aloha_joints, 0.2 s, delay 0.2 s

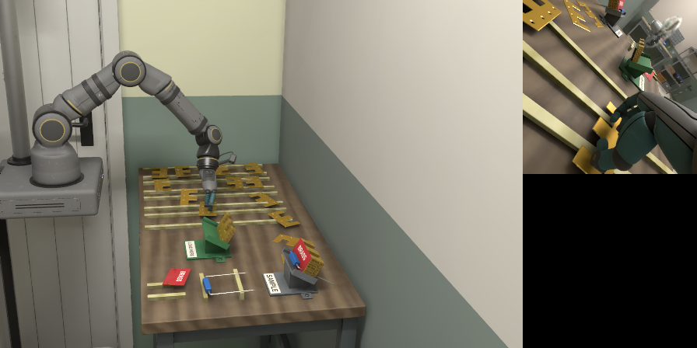R joints -7 47 0 92 139 -60 -49, 495 -47 861, -3 2 -100, -12 -99 -2, 18, tips 14 18 91, 14 60 92, 6 36 62. Torso joints 591. Base. Camera 321 -1751 1626, 17 92 -36, 98 -17 3
[-0.118, 0.824, 0.008, 1.607, 2.424, -1.040, -0.860, 0.22, 0.014, 0.018, 0.091, 0.014, 0.060, 0.092, 0.006, 0.036, 0.062, 0.591, 0.000, 0.000, 0.000]

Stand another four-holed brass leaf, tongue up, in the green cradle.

[-0.119, 0.828, 0.007, 1.609, 2.421, -1.034, -0.857, 0.16, 0.014, 0.022, 0.091, 0.014, 0.056, 0.092, 0.006, 0.036, 0.062, 0.591, 0.000, 0.000, 0.000]
